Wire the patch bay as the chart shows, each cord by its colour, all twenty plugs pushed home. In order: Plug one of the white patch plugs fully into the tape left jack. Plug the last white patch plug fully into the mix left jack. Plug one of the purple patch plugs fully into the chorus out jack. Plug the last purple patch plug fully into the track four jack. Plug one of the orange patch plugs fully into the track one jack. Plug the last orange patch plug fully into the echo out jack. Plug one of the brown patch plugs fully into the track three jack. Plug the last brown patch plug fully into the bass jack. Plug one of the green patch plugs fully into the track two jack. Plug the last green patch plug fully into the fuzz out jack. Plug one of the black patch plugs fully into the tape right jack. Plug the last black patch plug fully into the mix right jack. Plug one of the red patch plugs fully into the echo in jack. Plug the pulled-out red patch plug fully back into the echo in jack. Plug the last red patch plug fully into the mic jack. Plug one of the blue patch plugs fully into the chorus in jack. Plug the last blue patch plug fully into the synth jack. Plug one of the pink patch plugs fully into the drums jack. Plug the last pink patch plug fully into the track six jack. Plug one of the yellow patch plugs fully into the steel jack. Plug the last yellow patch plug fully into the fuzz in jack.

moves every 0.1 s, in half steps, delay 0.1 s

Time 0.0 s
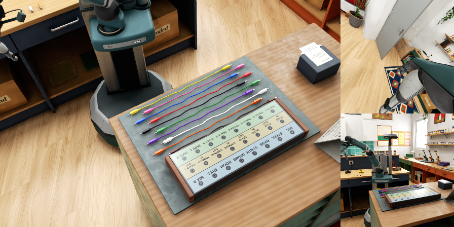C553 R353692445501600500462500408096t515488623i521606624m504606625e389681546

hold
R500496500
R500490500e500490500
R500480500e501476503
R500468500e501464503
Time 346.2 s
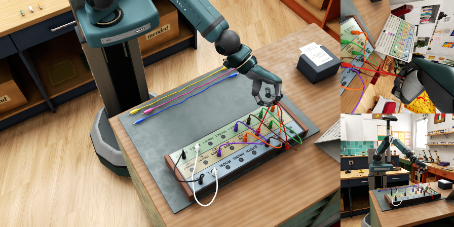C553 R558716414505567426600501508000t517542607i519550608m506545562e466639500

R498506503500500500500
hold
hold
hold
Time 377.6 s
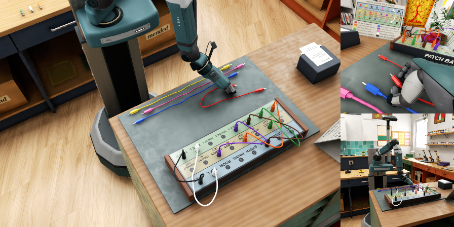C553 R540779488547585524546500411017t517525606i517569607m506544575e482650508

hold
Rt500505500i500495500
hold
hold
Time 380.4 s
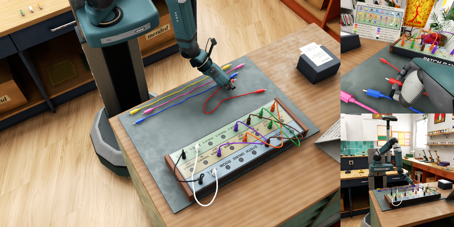C553 R540774488547585524546500411001t518534607i518555610m507545563e479646510

R502468501494496501500
R502432501490490503500
R502400501485486504500
R498386499479482505500
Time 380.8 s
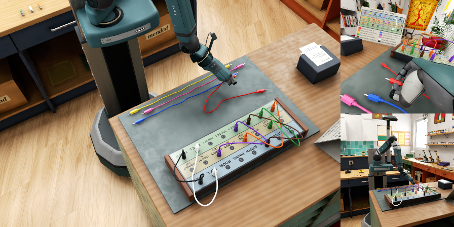C553 R540762488544587521551495414001t518534607i518555610m507545563e472637513

R491380489465474507500t501505497i502491495
R481386475451466510500t501506496i502490494
R472412460442462516500t501507496i502489493
R465442453437464519500t501508496i503488493
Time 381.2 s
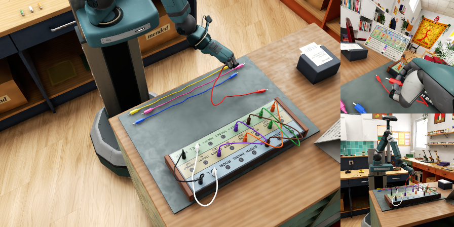C553 R536740482535594501570474433001t518534606i519555610m507545563e456623520

R462466446435466520500t501509495i502487492
R460480442433468521500t501511494i502486491
R459488440431470525500
R461494438430472526500
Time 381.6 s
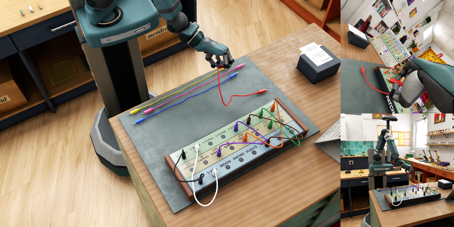C553 R527734469524589462587463469001t518534606i519555609m507545563e451621519

R468500431432474528500
R482504421433478529500
R516512408440482529500t501509495i503488492
R551516397451484524500t501510495i503487492
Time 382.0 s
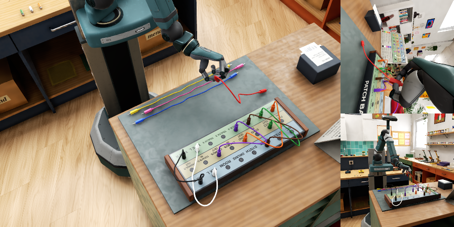C553 R526734449517564425597477502001t518534606i518555609m507545563e455625512

R579522399467490516500
R597524407483494507500
R603532413492496504500
R599542418493498503500
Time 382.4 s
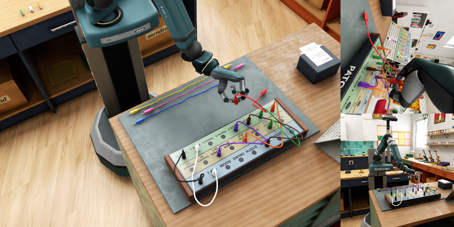C553 R543739431516556419598484508001t518534606i519555609m507545563e467639501

R575558433
R547568450
R523562467500502500500
R511548481
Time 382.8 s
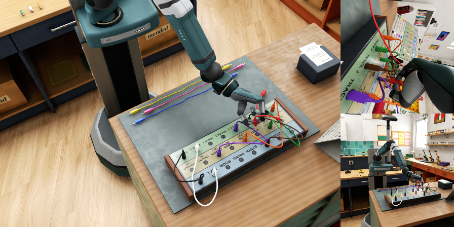C553 R554752419515554417599485508001t518534606i519555609m507545563e475655493

R503528492
R501510498t501507496i502490494
Rt501505498i502492496
hold
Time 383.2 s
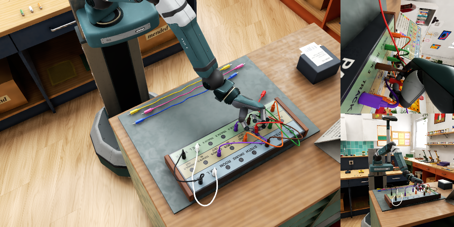C553 R555755417515554417599485508001t518534607i519555609m507545563e476659492

R500502503
R505506506497498498500
R509512511494496498500
R506512509t500506497i500491495
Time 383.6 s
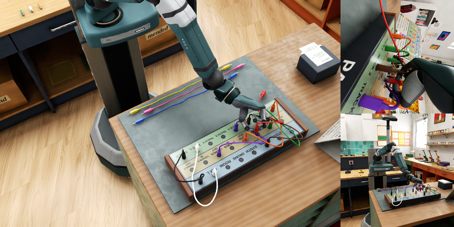C553 R556756419517553417598484510001t518534607i520555610m507545563e477660492

R502510504t501507496i501490494
R500510500t501508496i501489493
R500510500t502509495i502488492
R500510500t502510494i498487492
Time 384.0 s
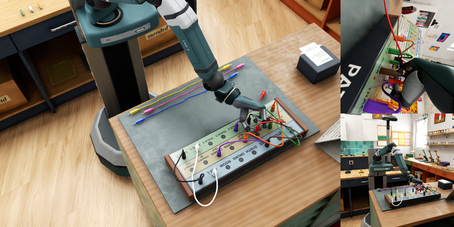C553 R556758419517552416598485510001t516534607i521555609m507545563e478661492

R500508500t503511494i497487492
Rt503511494i502486492
hold
hold
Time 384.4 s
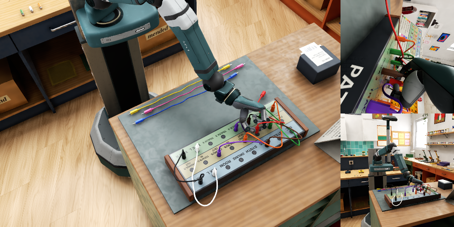C553 R556758419517552416598485510001t516534607i520554609m507545563e478662492

hold
hold
R500498500
R500492500
R501486498
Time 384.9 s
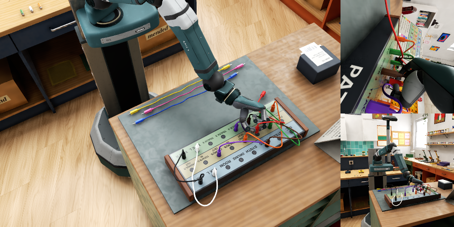C553 R556757419517552417598485510001t516534607i520554609m507545563e478661492

R500486500
R500490500
Rt502508495i501489493
Rt502505497i501492495
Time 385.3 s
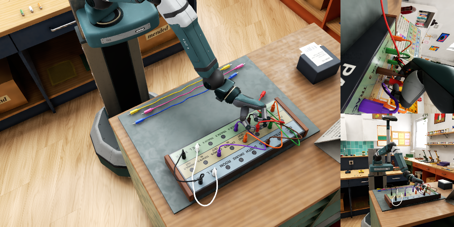C553 R556756419517552416598484510001t517534607i520554609m507545563e477660492

hold
R500502500501500498500
R501504496508502499500
R503506492516506502500
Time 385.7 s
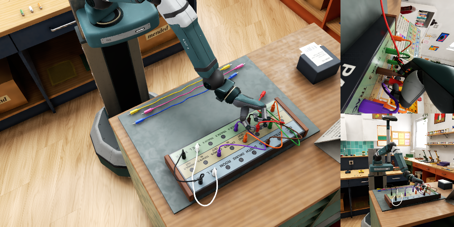C553 R556756419517554417598484509001t517533607i521555610m507545563e477660492

R504506491520506502500
R503506492519506501500
R502508497512504501500
R500508500
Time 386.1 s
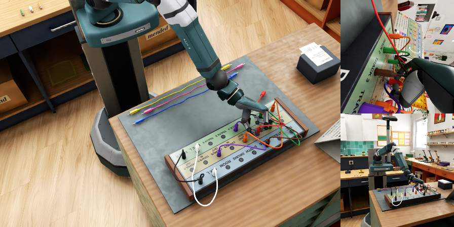C553 R557759418512564424599484503001t517533607i521555610m507545563e477660492

R500508500
R500506500
hold
Rt501507496i499490494
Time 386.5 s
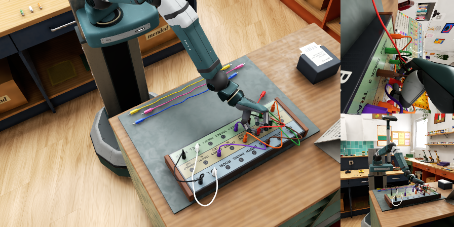C553 R557759418513564424599484503001t517533607i521555610m507545563e477661491

Rt501508496i500489494
Rt502509495i502488493
Rt502510495
R500500500501500498500t502512494i503486491
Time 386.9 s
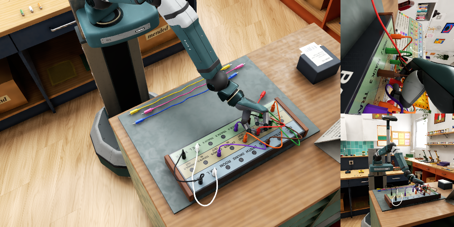C553 R557759418512564424599484503001t516534607i518555610m507545563e477661491

R500502500504502498500
R502504501507502500500
R500506503509502501500
R500506503510504500500
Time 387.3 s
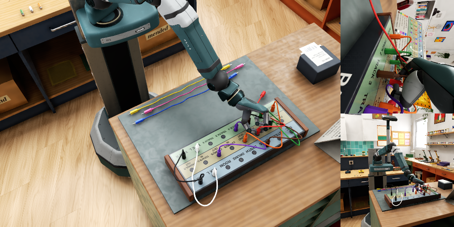C553 R557760418511568427599484500001t515534607i519554609m507545563e477661492

R500508503508504499500
R499508504508504499500
R498510506509504501500
R498510506509502501500
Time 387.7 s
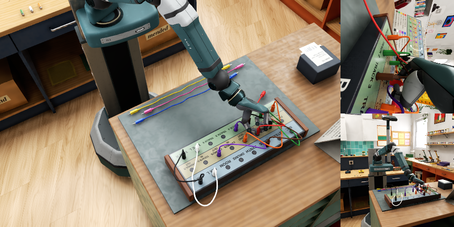C553 R557761419510572431599484497001t515534607i519555609m507545563e477660492

R499512504
R499510504503500500500
R499512502
R500512500502500501500
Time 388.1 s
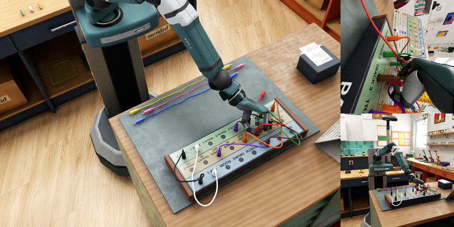C553 R557761419509573432599484496001t515534607i519555610m507545563e477660492

R498510499505498511500
R500510500508496520500
R500508500510494524500
R500508500512494525500
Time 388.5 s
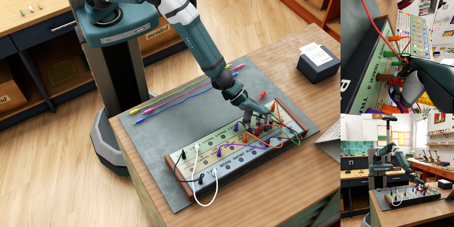C553 R557762419503577436600495498001t515534607i519555610m507545563e477660492

R498508499512494525500
R497508500511494522500
R497508500507496515500
hold
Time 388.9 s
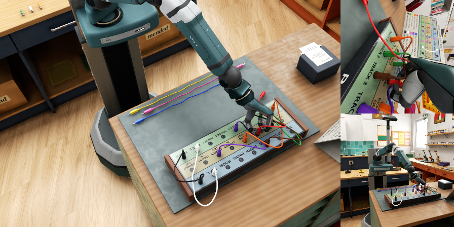C553 R557762419494580441600508502001t517534607i518555610m507545562e478661492

hold
R494504501t502511494
R494500498t501508495i502491493m500499503
R494498498t501502498i501500496m500498507
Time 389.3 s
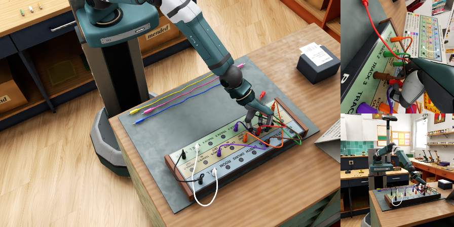C553 R557762419494581441600509502001t517534607i518555610m507545563e478661492

R496494499t500498499i499507497m500500508
R497488498495498497500t500497500i499507498m499499509
R498484496490498490500t500497500i499507499m499500507
R500480497486498485500i499505500m499502506
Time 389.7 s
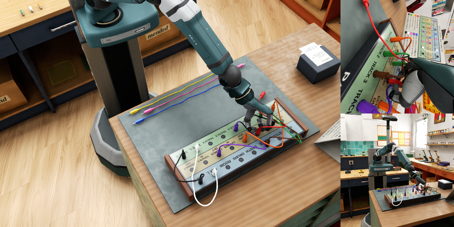C553 R557760419497578438600506502006t517531607i518562607m506543572e477659492

R500480497486498485500i499504500m500501505
R501482498m500501504
R501488498
R503494500500500500500i500500501
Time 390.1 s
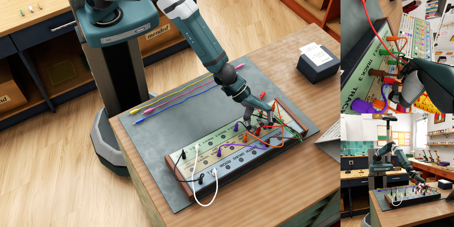C553 R557756419502574433600500503009t517531606i517566607m506544577e476657493

R500498500i500498501
Ri500497500
Rm500500499
R500500500
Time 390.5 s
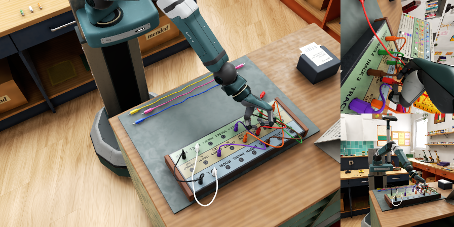C553 R557756419502574433600500503009t518530606i518564608m506544577e476657493

Ri500499500m500500499
Rm500500499
hold
Rm500500499
hold
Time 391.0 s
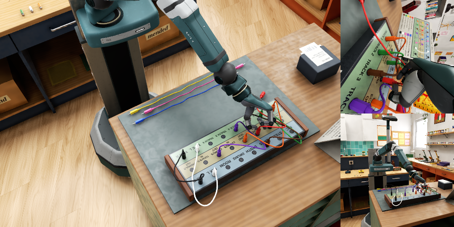C553 R557756419502574433600500503008t518531606i518563608m506544574e476657493

hold
R499500502t500505500i501495500
R500500503
R500500503i501495500
R499502502i500495500
R500504500i500495500
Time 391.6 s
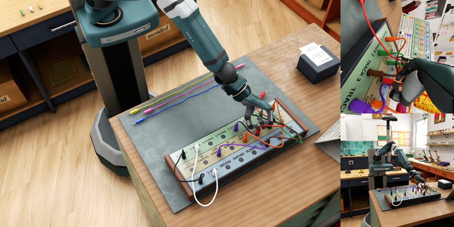C553 R557756419502574433600500503000t518535607i519557608m506544574e476657493

R498506499t500497500i500495500
Ri501495499
R499506502i501495499
Ri501495499
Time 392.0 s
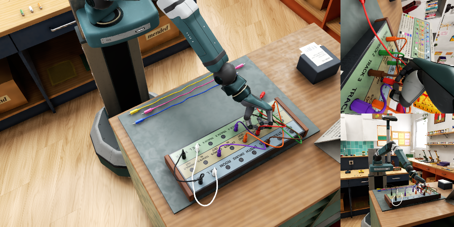C553 R557756419502574433600500503000t517533607i519553608m506544574e476657493

Rt501505498i501497498
R498506499t501515493i502489493m500500497
Rt503523487i504482486
Rt503524485i504480484m500500497
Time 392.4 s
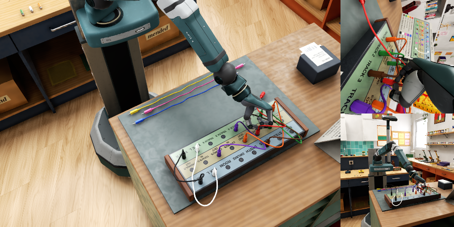C553 R557756419502574433600499503000t517534606i519552608m506544572e476657493

Ri505479483m500500497
Rt503524484m500500497
Rt504524484m500500497
Ri506478482m500500497
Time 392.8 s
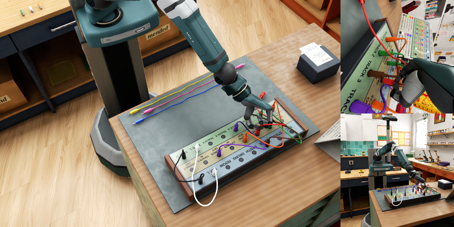C553 R557756419502574433600499503000t517535607i519552608m506544568e476657493

R497508500
R496512502t504524483m500500497
R497516500
R496520499i506477481m500500497
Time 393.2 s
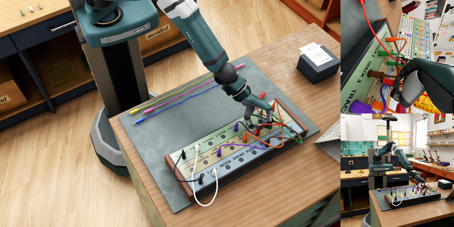C553 R557756419503574433600499503000t517536607i519552608m506544566e476657493

R496522499
R496524499
R494526498m500501499
R495520497
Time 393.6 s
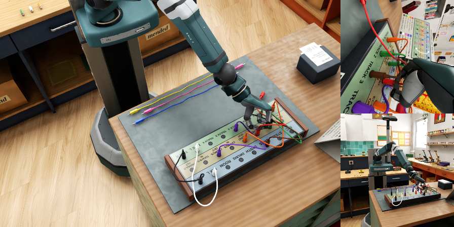C553 R557758419503574433600499503000t517536607i519552608m506544563e477658493

hold
hold
R498508499
R497500500
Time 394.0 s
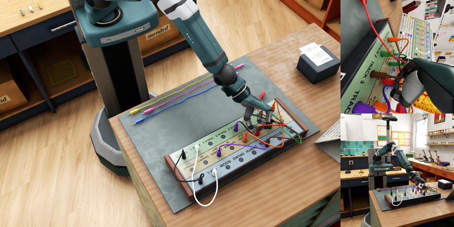C553 R557758420502574433600499503000t517536607i519552609m506545563e477658493

R497498500
hold
hold
Rt504525483i506477480
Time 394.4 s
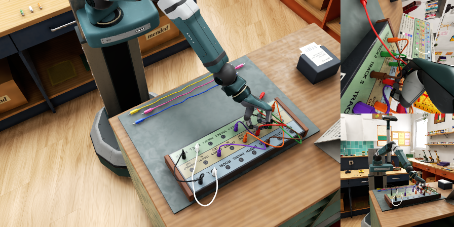C553 R557758420502574433600499503000t517536607i519552609m506545563e477657493

Rt503522485i505481483m500500501
R498498499t502510493i502495492m500499505
Rt501496499i499510498m500499509
R498498499500500500500t500492499i498515499m500499506
Rt499488501i497516501m500500506
Rt499492501i497513500m500500504
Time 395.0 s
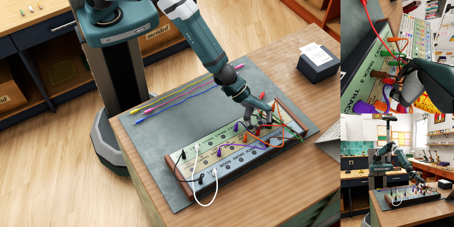C553 R557757419502574433600499503010t517529606i518565607m506543571e476657493

Ri498508500
Rt500500499i499505500m500500502
Rt500501500m500500502
R500500500i499500501
